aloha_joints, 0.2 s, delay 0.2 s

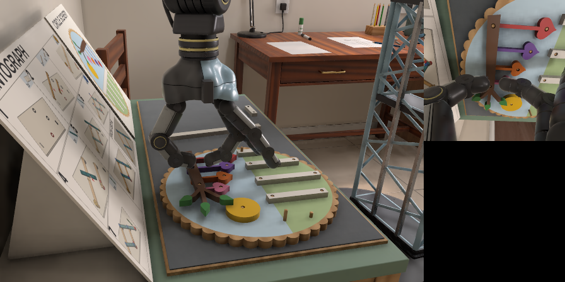R joints -10 78 22 80 -41 27 -124, 718 325 820, 0 8 -100, -100 7 1, 13, tips 0 -19 158, 30 116 164, 0 17 160, -30 117 163. Torso joints 776. Camera 882 869 1123, -29 -86 -42, -95 31 2
[-0.176, 1.369, 0.386, 1.394, -0.711, 0.477, -2.164, 0.08, 0.000, -0.019, 0.158, 0.030, 0.116, 0.164, 0.000, 0.017, 0.160, -0.030, 0.117, 0.163, 0.776]

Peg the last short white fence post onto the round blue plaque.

[-0.339, 1.213, 0.093, 1.689, -0.787, 0.066, -1.925, 0.07, 0.000, -0.019, 0.158, 0.030, 0.125, 0.156, 0.000, 0.017, 0.160, -0.030, 0.124, 0.157, 0.776]
